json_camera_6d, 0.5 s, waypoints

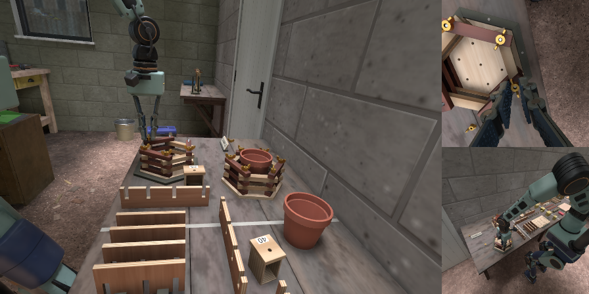R -224 -43 673, -9 92 39, -99 -2 -16, 15. Base. Camera 334, 8 -92 -38
{"arm": {"position": [-0.224, -0.043, 0.673], "rotation": [0.139, 0.395, -0.908, -0.987, -0.025, -0.162], "gripper": 0.015}, "base": [0.000, 0.000, 0.000]}

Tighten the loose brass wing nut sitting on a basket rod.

{"arm": {"position": [-0.224, -0.042, 0.673], "rotation": [0.767, 0.305, -0.565, -0.636, 0.244, -0.732], "gripper": 0.039}, "base": [-0.001, 0.000, -0.001]}
